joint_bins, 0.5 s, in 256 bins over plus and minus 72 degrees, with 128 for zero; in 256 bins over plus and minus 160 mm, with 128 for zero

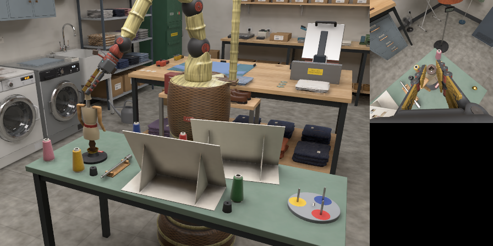R joints 34 13 21 113 -124 11 -45, 543 -398 364, 43 -49 -76, -75 -67 1, 28. Torso joints 371. Base. Camera 1934 559 805, -89 -30 -35, -32 95 1

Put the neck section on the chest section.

128 127 134 125 122 129 134 35 128 128 128 128
